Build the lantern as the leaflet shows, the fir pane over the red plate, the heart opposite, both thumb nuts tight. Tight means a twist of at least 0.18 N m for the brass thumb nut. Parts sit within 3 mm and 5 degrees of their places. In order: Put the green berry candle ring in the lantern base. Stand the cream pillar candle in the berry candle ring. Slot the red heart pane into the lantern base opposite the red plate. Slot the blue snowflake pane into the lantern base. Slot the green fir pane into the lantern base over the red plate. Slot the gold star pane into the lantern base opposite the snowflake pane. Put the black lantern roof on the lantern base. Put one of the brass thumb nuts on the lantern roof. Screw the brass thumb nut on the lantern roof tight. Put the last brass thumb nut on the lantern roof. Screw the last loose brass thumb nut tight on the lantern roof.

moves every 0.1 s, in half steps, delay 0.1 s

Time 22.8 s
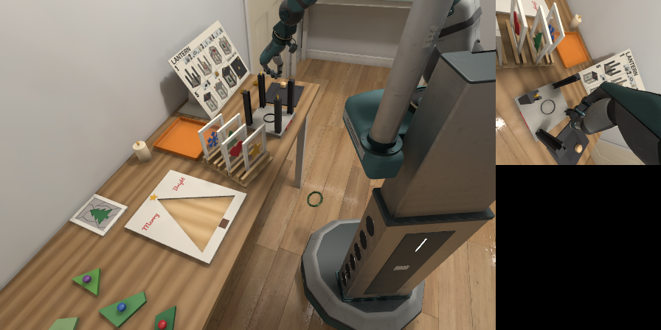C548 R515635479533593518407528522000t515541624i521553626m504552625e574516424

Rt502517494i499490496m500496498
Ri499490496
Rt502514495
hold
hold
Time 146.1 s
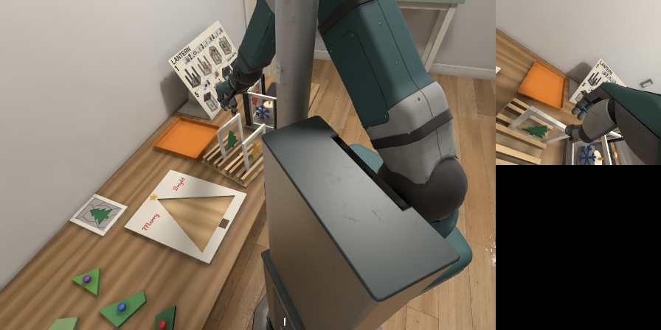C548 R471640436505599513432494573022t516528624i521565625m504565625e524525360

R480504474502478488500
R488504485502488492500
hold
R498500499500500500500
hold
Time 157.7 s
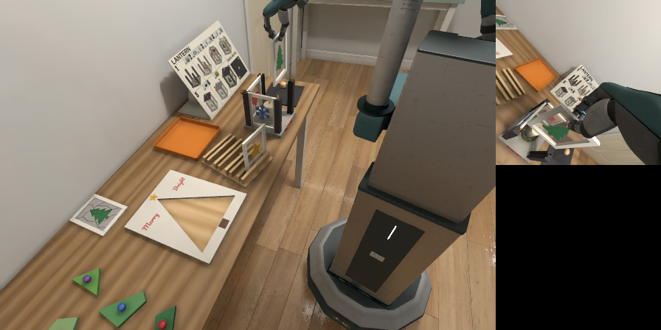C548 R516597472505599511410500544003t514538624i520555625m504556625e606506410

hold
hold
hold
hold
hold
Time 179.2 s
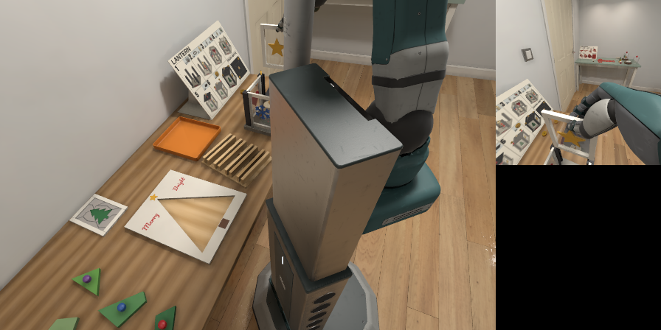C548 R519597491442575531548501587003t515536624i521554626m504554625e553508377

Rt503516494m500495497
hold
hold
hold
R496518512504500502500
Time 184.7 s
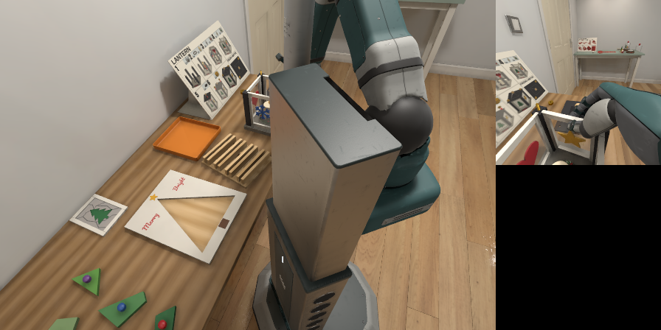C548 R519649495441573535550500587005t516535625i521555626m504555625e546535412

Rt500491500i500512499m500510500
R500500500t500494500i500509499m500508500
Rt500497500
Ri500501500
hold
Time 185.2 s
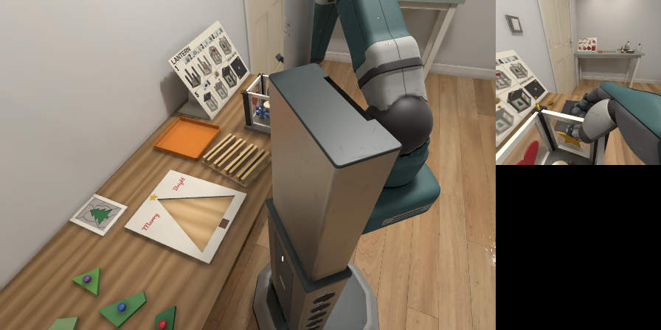C548 R519649495441573535550500587023t516528625i521566625m504565625e546535412

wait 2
R500478500
R502456501t500494500i500506500m500506500
R506446505497496494500t500486500i500514500m500514500
R509452514496492487500
R513466523493488478500
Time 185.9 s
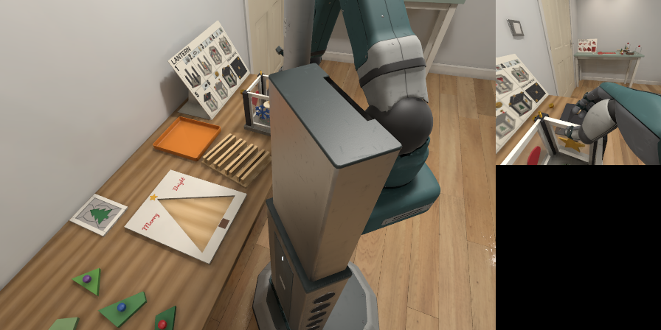C548 R519640496443575533549499587039t515520625i521574625m504574625e548528406

R518478527491484473500
R521482529490482472500
R523484530490482472500
R522486532490480472500
R521492533489480474500
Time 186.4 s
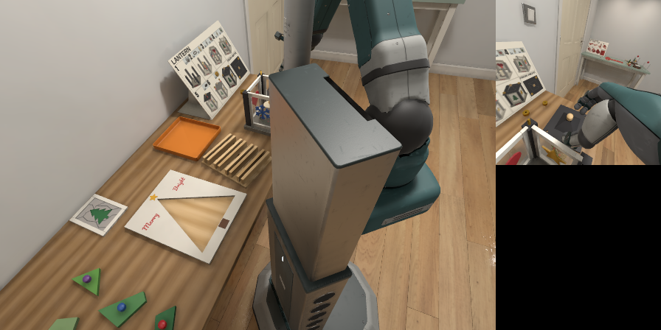C548 R525635503459589518534496594050t515514625i521579625m504579625e550527406

R520506544488480476500
R517524554489480478500
R506550562494486486500
R496570565498494495500
R491580565
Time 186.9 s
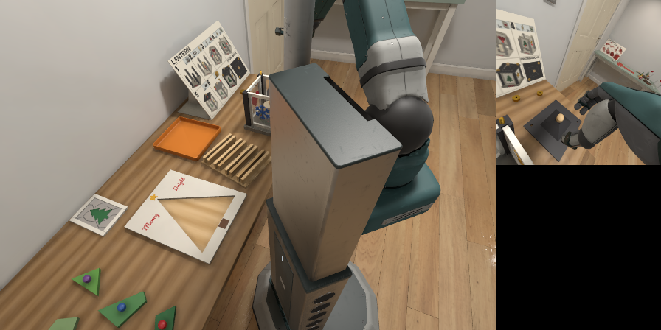C548 R529643516475597504518500598050t515514625i521579625m504579625e550541417

R490582562
R491574556
R492560546
R494542533
R497524519
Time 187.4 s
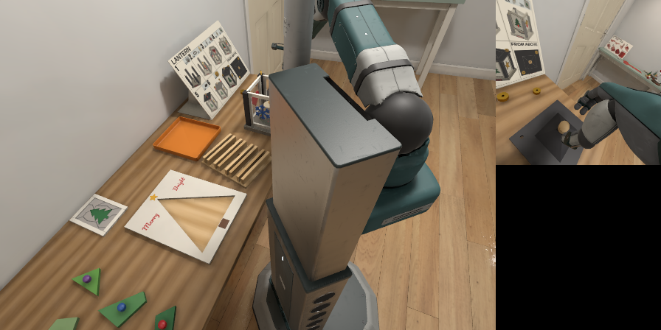C548 R526662531475597504518501598050t515514625i521579625m504579625e548564427

R500510509
hold
hold
hold
R498520499
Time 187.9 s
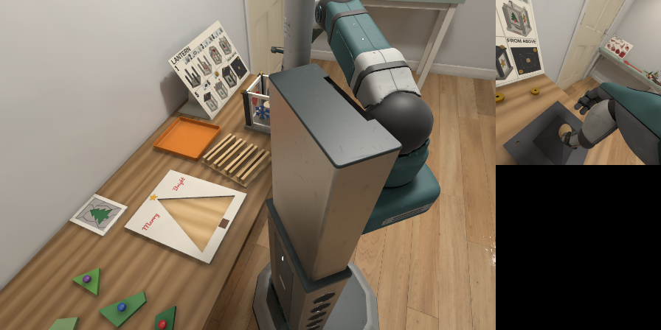C548 R526664533475597505518500598050t515514625i521579625m504579625e548566428

R497538501
R497540501
R498532499
R501526498
R501524498
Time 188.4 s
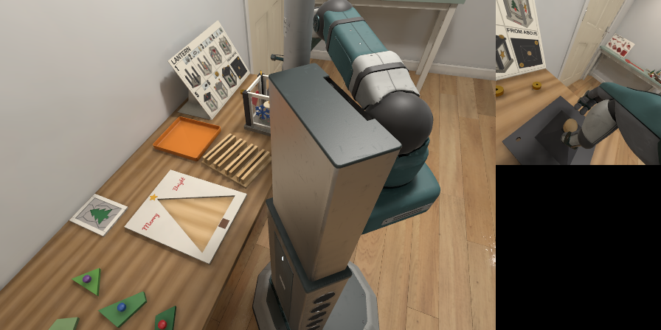C548 R525673533474597505518500598050t515514625i521579625m504579625e548573429

R500524500
R500524500
R500514500
hold
hold
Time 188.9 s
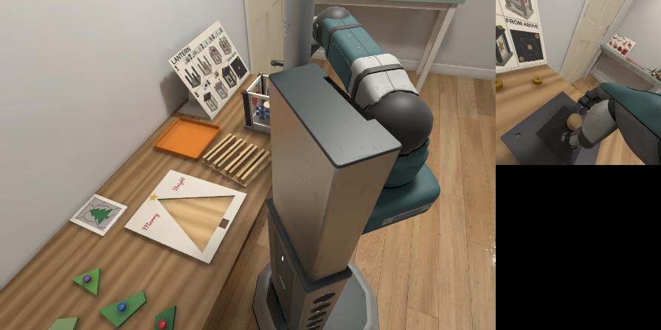C548 R525678533474597505518500598050t515514625i521579625m504579625e548577430

Rt500506500i500495500m500495500
hold
Rt500506500i500495500m500495500
Rt500505500i500495500m500495500
Rt500504500i500495500m500495500
Rt499504500i500495500m500495500
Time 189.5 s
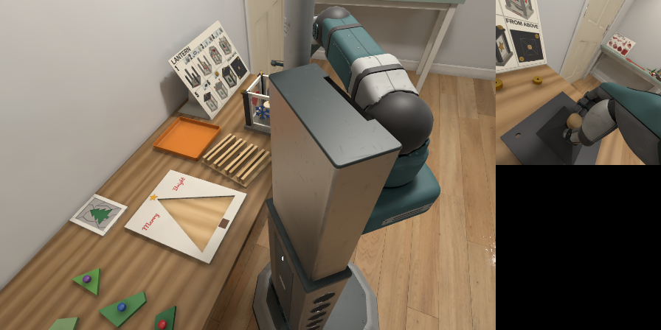C548 R525677533474597505518500598035t516522625i521572625m504572625e548577430

Rt499504500i500495500m500495500
Rt500505500i500495500m500495500
Rt500505500i500495500m500495500
Rt500505500i500495500m500495500
Rt500505500i500495500m500498500
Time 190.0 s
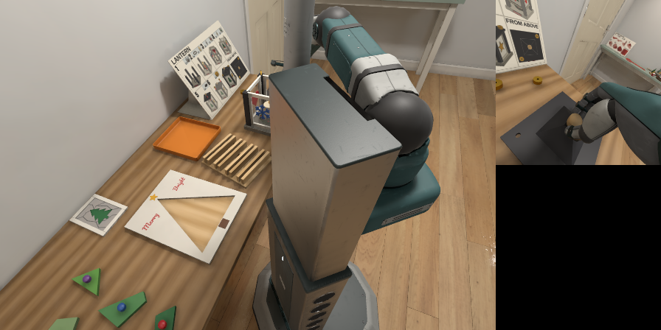C548 R525677533474597505518500598023t515527625i521565626m504565626e548577430

Rt500507498i500497499m500498499
Rt502519494i499490496m501494497
Rt503529488i499482493m501490496
Rt503531487i499480492m501489495
Rt503528489i499482493m500489496
Rt502521493i499486495m500491497
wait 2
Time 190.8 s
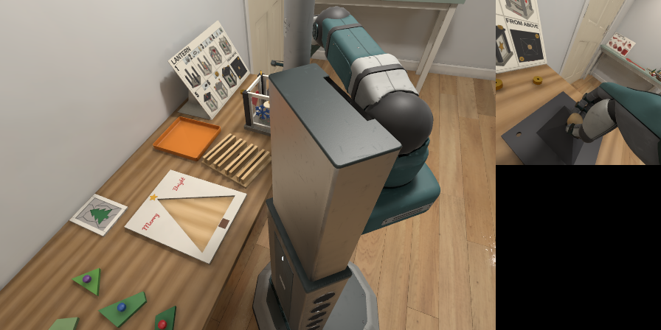C548 R525678533474597505518500598019t515530624i522563625m504565625e548577430

R500488500
R500474500
R500454500t502523492i498485495
R501442498t502521493i498486496
R501458498t502524491i498484495m501490496
Rt503527489i499482493m501489495
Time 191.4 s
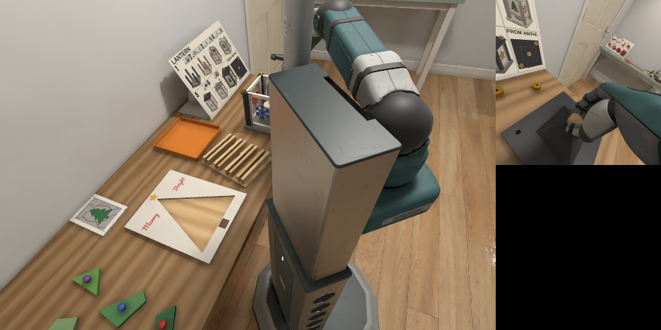C548 R526668533474597505518500598019t515530624i521564625m503565625e548569429

Rt503530487i499480492m501488495
hold
R498490499
R500454500
R500414500
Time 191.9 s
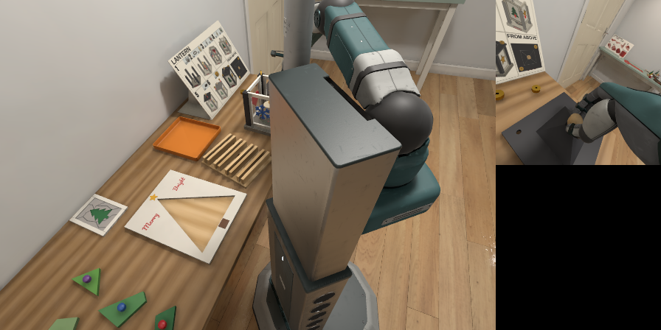C548 R525666533474597505518500598019t515530624i521563625m503564625e548566428

R501392498
R499392497
R500394500
R499394497
R501396489
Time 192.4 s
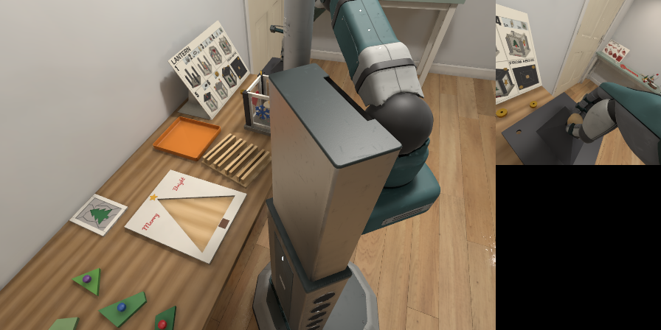C548 R525638533474597505518500598019t515530624i520563625m503564625e549549421

R502402474500498500500
R503426445501498498500
R506456418501496498500
R506480413
R505494424501498498500
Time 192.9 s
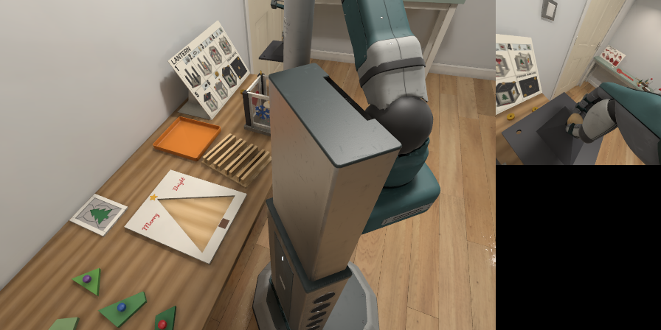C548 R527619519475597506517498599019t515530624i520563625m503564625e551529408

R505500446
R503502468
R501500485
hold
hold
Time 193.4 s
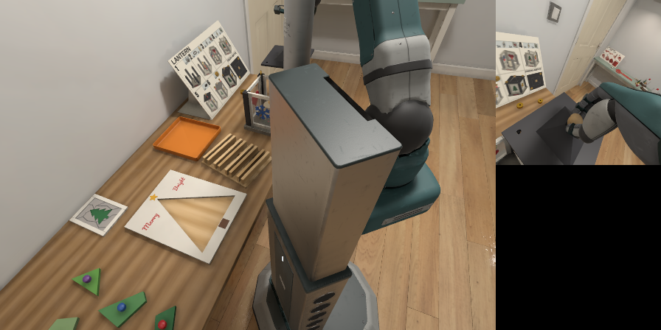C548 R528619509475597506516498599019t515530624i520563625m503564625e551524402

hold
Rt502530488 B502500501
B507500505
B514500509
R502500501500500500500 B522500511
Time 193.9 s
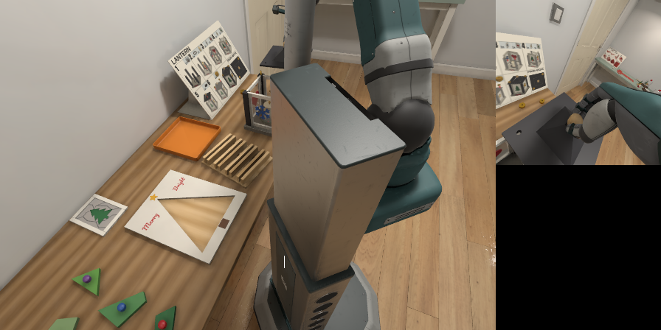C548 R525619509475597505513498599019t515530624i520563625m503564625e552524404

B529500512
R503498499 B536500515
B542500519
B548500524
R500500500 B554500529
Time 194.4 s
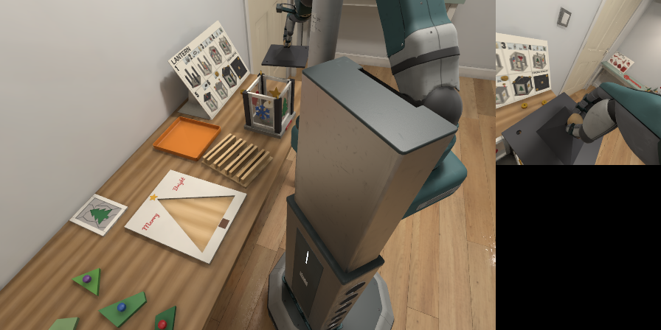C548 R528619514475597503503498600019t515530624i520563625m503564625e565524411

B559500535
R500498500 B562500540
B565501544
R498498499 B569501548
B571501550
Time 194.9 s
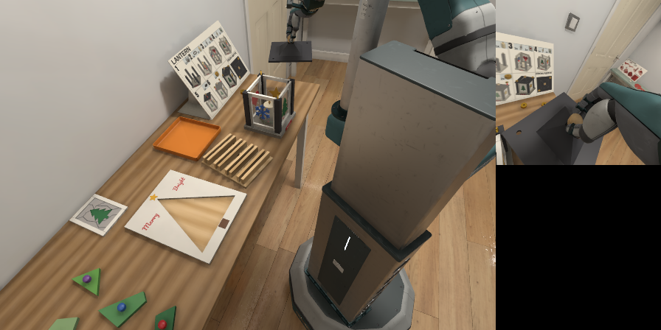C548 R532619522475597499487498599019t515530624i520563625m503564625e585524427

B572502552
B572502554
B572502553
B570502552
B569503552
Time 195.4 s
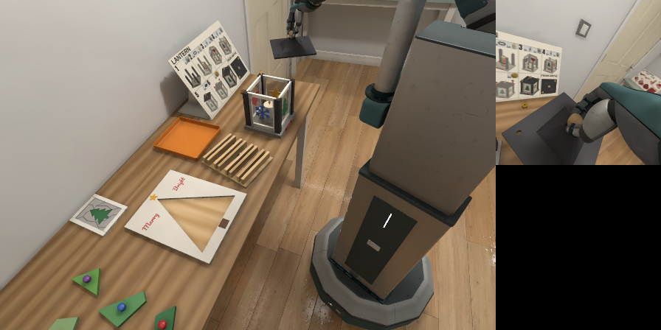C548 R534619532475597494469498595019t515530624i520563625m503564625e604524448

B566502550
B562502545
B558502543
B554502540
B549501535
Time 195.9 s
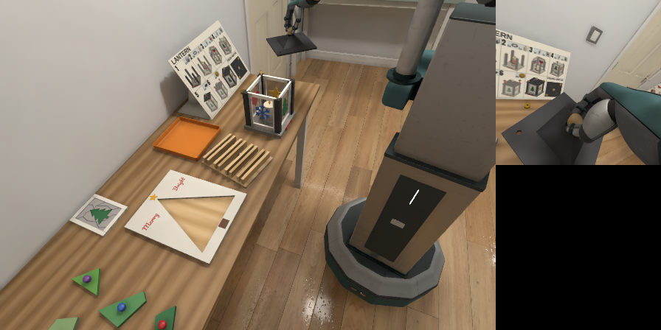C548 R533619539477597490453498588019t515530624i520563625m503564625e616524469

B542501529
B535501526
R499498497 B528501522
Rt501529488m501488495 B521500515
R502498501 B514500509
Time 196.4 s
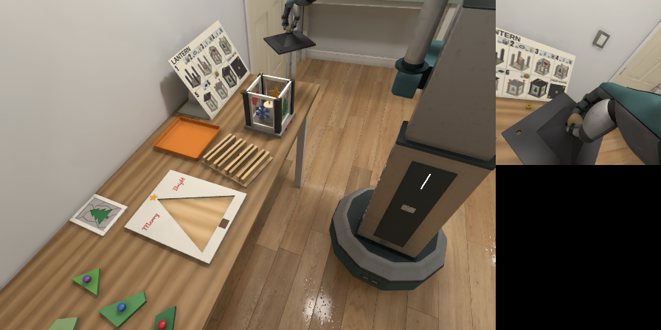C548 R532619544478597488445498584019t515530624i520563625m503564625e621524481

B506500505
B504500506
B507500514
B512500526
R502500501 B518501538
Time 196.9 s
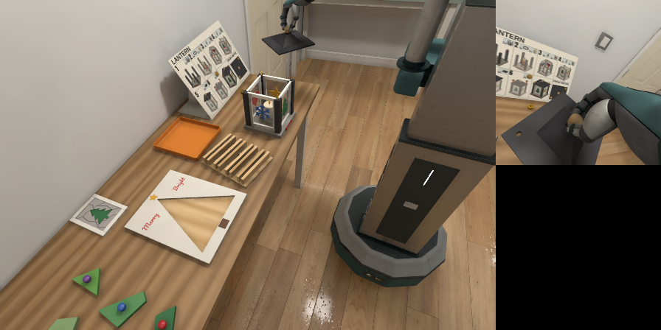C548 R529619542479597487442498581019t514530624i520563625m503564625e621524483

B523501549
R499498497 B528502558
R500498500 B531502565
B534502571
B536503575
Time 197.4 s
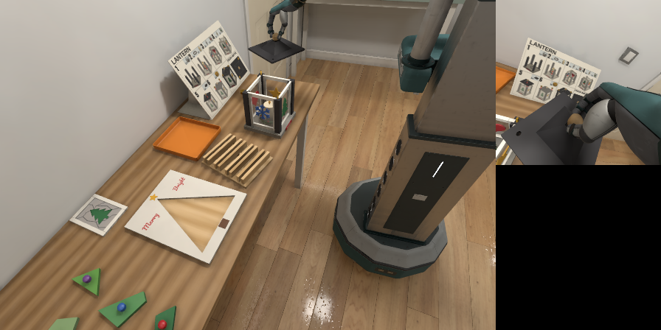C548 R514619524482597482425498566019t514530624i520563625m503564625e617524487

B537503578
B537503576
B536503573
B534503571
B531502564
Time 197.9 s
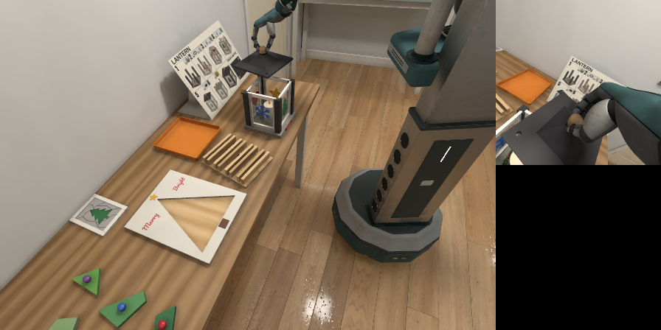C548 R502619497488597478409498542019t514530624i520563625m503564625e611524491

B528502557
B524502549
B518501538
R500498500 B513501525
B507501515
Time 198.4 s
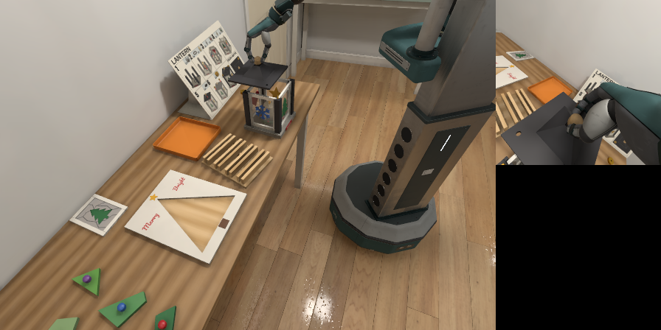C548 R498619481492597476404498526019t514530624i520563625m503564625e607524493

R501498503
hold
hold
hold
hold
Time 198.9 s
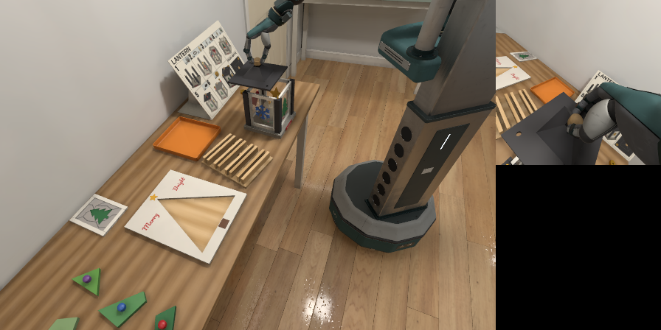C548 R498619480492597476403498526019t514530624i520563625m503564625e606524493

R529510504500502500500 B500500500
R554520508498502499500t503529489i500480492m501487495
R550518508
R531510505498502499500
R513506500
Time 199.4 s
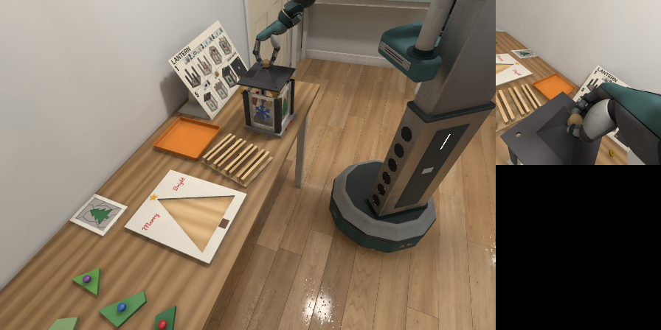C548 R507623482492597475404499527018t514530624i523562625m503564625e610521494

R504500500500500500500
hold
hold
R499510502499502497500
R498522504497504496500t504530488i497482493
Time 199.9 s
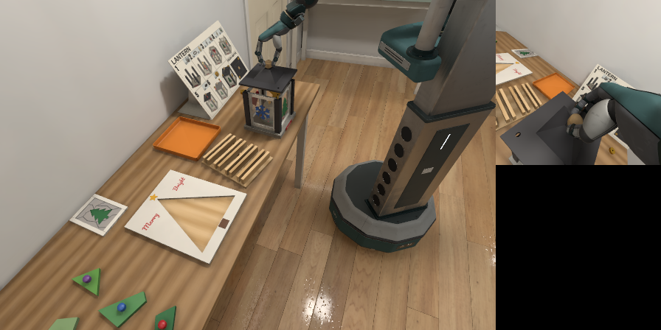C548 R508624482492597475404499528018t514530624i523562625m503564625e610521494

R498516504497504496500
hold
hold
hold
R501498498504496502500
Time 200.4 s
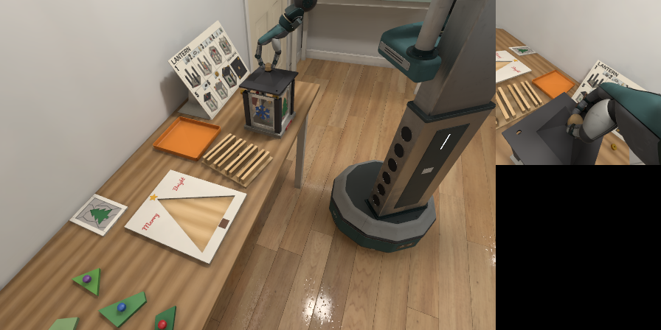C548 R507626482493596474404501530019t514530624i520562625m503564625e609522494

R502496496507492504500
R502496496505492503500
hold
R501498498500500500500
hold
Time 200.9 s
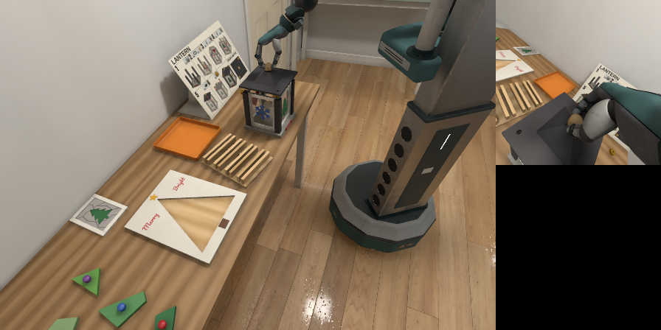C548 R507626482493597477403499525019t515530624i520562625m503564625e609522493

hold
R500502500
R500506500
R500508500
R503508499
